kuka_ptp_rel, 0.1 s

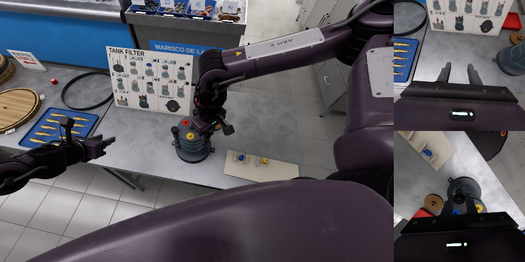R joints 103 40 -114 117 -72 2 143, 404 -146 188, 0 0 -100, -39 92 0, 27. L joints 93 78 -123 124 -16 -21 -92, 496 217 187, 63 -33 -70, -47 -88 1, 40. Torso joints 878. Base. Head -17 58. Camera 122 -19 714, 50 -15 -85, -29 -96 0

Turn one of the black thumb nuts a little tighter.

R: GRIP(17.3)
